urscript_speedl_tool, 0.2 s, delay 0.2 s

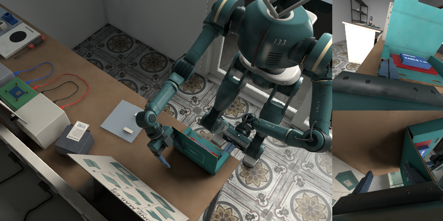R 10 1114 552, 50 80 -34, 60 -3 80, 85. L 221 1171 582, -64 6 -77, -77 -1 64, 2. Base. Camera 1193, -2 82 57, 100 2 0

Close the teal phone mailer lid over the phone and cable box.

speedl(in_tool([-0.107, 0.021, -0.037, 0.02, 0.35, 0.00]), a=5) # right
rq_move(56) # right
speedl(in_tool([0.000, 0.000, 0.000, 0.00, 0.00, 0.00]), a=5) # left
rq_move(255) # left
set_base([0.000, 0.000, 0.00])
